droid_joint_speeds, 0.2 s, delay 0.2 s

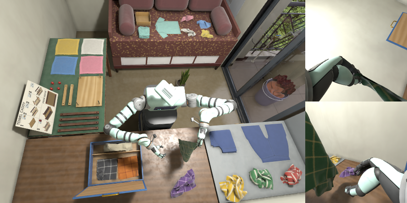R joints 70 69 -37 125 93 -57 97, 491 -62 275, -13 76 -64, 99 17 1, 43, tips 13 12 104, 18 67 105, 4 67 105. L joints 136 83 -74 120 91 -74 78, 511 131 507, 62 -10 -78, -72 33 -61, 0, tips 9 -34 105, 18 -41 105, 4 -43 105. Torso joints 164. Base. Camera 718 -289 1580, -44 13 -89, 10 99 9

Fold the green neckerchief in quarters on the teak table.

[-0.15, 0.03, 0.01, 0.03, -0.07, 0.10, -0.09, 0.47, 0.000, 0.000, 0.000, 0.000, 0.000, 0.000, 0.000, 0.000, 0.000, 0.00, 0.00, 0.00, 0.00, 0.00, 0.00, 0.00, 1.00, 0.000, 0.000, 0.000, 0.000, 0.000, 0.000, 0.000, 0.000, 0.000, 0.000, 0.000, 0.000, 0.00]
